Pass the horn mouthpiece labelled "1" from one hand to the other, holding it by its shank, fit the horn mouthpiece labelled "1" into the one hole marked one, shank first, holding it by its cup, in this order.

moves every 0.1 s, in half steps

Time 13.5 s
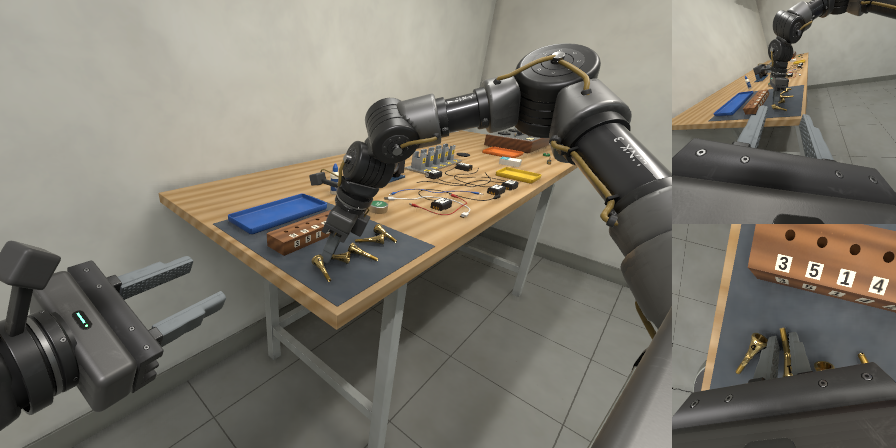C524 R499591408467594510530500596016e579506385 L467553330554509583574542447046e395578230

hold
hold
hold
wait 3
R500492500
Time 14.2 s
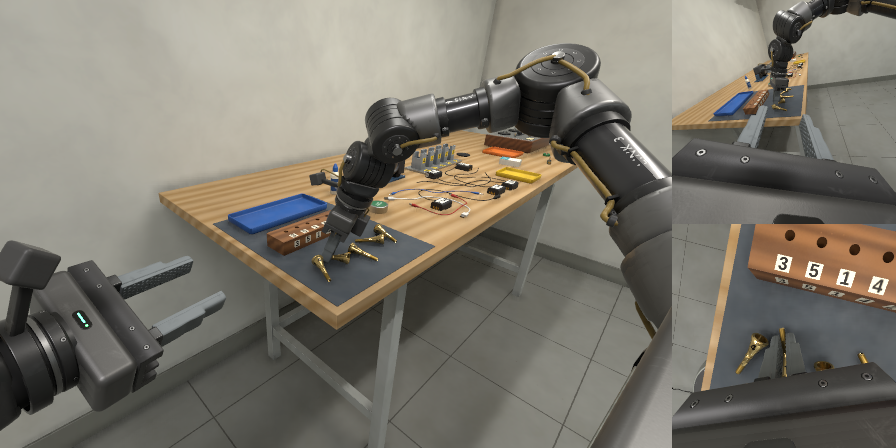C524 R499591408467594510530500596007e579505385 L467553330554509583574542447046e395578230

R500484500
R500480500
R500482500
R500488500
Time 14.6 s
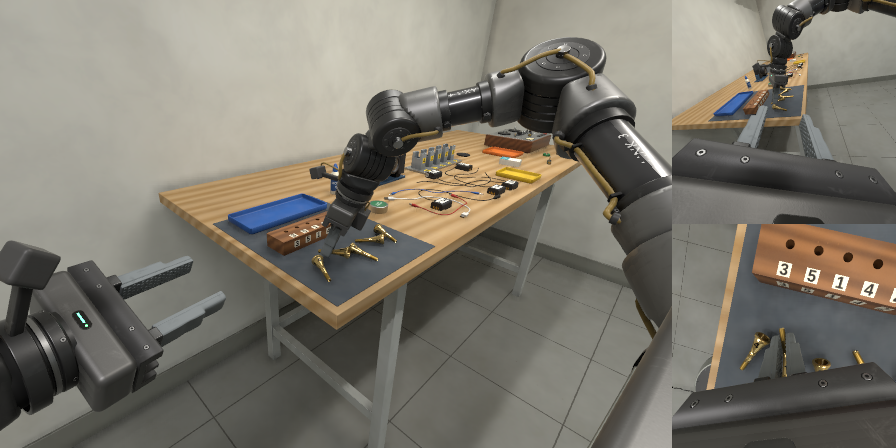C524 R499587409467594510530500596007e579504384 L467553330554509583574542447046e395578230

hold
hold
hold
R502480499e504496499 L503498510501502502500
R504456499e509484492 L507496520504502505500
